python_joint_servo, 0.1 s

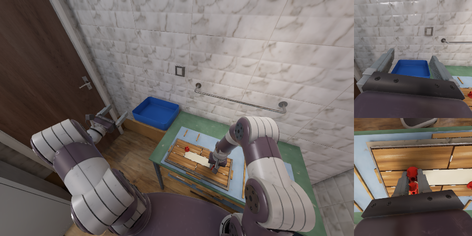R joints -7 22 41 102 0 15 13, 380 -151 82, 0 0 -100, 10 99 0, 26. L joints 60 -5 61 89 -70 -82 -160, 443 431 400, 98 -16 7, -14 -97 -21, 94. Torso joints 766. Base. Camera 22 17 826, 70 14 -70, 19 -98 0
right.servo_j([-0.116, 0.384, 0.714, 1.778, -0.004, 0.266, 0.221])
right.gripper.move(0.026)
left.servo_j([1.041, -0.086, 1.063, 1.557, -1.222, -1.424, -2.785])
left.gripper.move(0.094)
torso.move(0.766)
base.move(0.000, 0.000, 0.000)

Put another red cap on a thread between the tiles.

right.servo_j([-0.117, 0.387, 0.715, 1.775, -0.002, 0.267, 0.710])
right.gripper.move(0.000)
